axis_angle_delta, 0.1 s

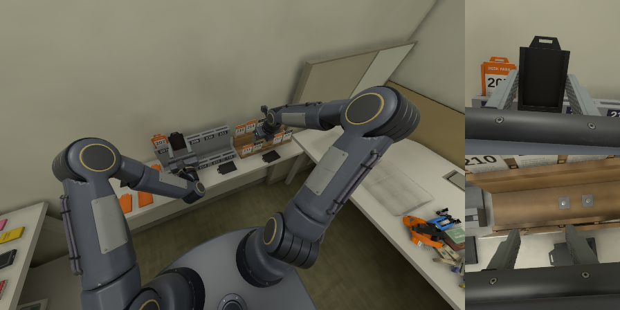R 506 -378 115, 39 1 -92, 0 -100 0, 57. L 550 9 197, 98 1 20, 1 -100 0, 60. Base. Camera 43 -31 685, 58 -24 -78, -39 -92 0

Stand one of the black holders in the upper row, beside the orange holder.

right position: 0.0 0.0 0.0
left position: 1.6 0.0 0.1; rotation: -0.30 -0.95 0.01 0.4; gripper: 5.4
base: 0.0 0.0 0.0
